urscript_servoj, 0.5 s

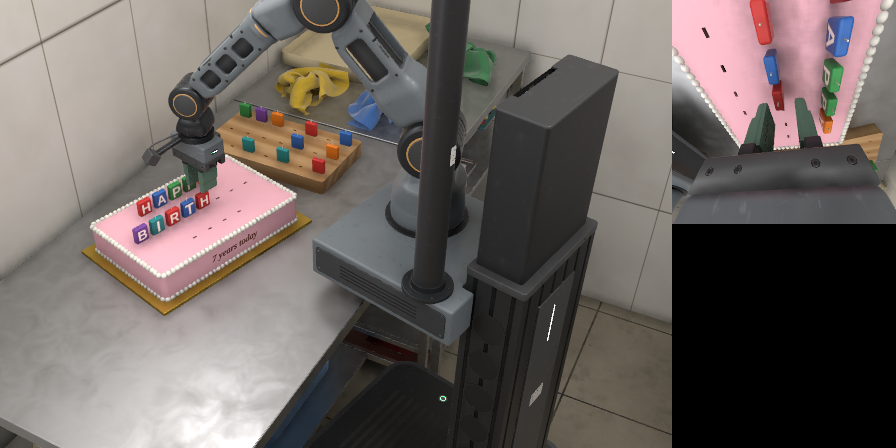R joints -27 31 105 0 43 117, 462 207 128, 0 1 -100, 100 0 0, 28. Torso joints 540. Base. Camera -642 1088 1082, 52 -60 -61, -76 -65 0
servoj([-0.4718, 0.5398, 1.8368, 0.0077, 0.7585, 2.0389])
rq_move(179)
set_torso([0.540])
set_base([0.000, 0.000, 0.0000])

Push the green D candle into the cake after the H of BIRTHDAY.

servoj([-0.2156, 0.6067, 1.7022, 0.0022, 0.8301, 1.2578])
set_base([0.000, 0.000, 0.0002])
